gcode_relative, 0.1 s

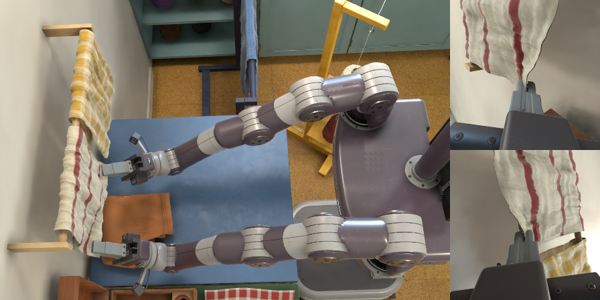R 744 -26 1094, 68 34 65, -69 0 72, 2. L 752 168 1091, 71 0 70, 70 1 -71, 2. Base. Camera 399 440 2246, 3 -40 -91, -100 3 -5

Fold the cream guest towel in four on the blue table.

T1 G91 G1 X-7.3 Y-0.5 Z0.2 A-0.4 B0.9 C0.0 S3.0
T2 G91 G1 X-8.2 Y0.5 Z2.3 A-0.4 B1.4 C0.0 S3.0
